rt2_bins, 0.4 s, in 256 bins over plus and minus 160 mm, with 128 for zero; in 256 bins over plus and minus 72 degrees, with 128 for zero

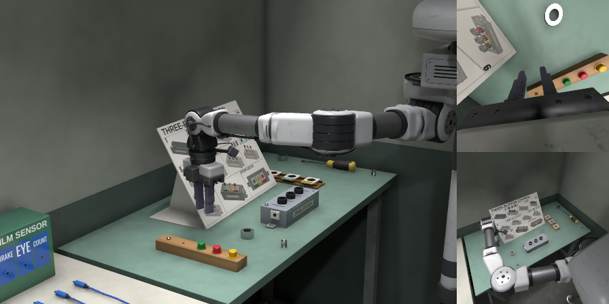R 700 320 90, -1 -1 -100, -96 28 1, 29. Camera -208 1552 675, 54 -80 -28, -83 -56 -1

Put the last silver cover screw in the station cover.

0 154 190 119 128 128 172 188
